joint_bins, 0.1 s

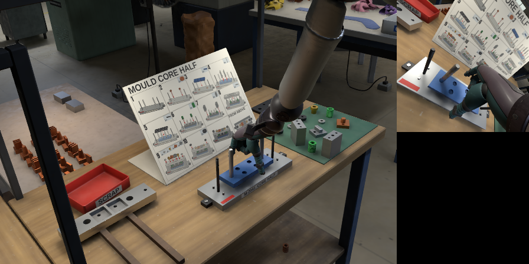R joints -58 68 -22 98 13 -14 29, 492 309 58, 0 1 -100, 98 21 0, 70, tips 15 -11 123, 15 103 125, 7 43 74, -10 40 66, -22 39 60. Torso joints 880. Base. Camera -263 855 702, 76 -41 -50, -50 -87 -6

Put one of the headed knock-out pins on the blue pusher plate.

128 124 128 130 127 129 127 141 128 130 128 128 127 128 128 128 128 128 128 128 128 128 128 128 128 128 128
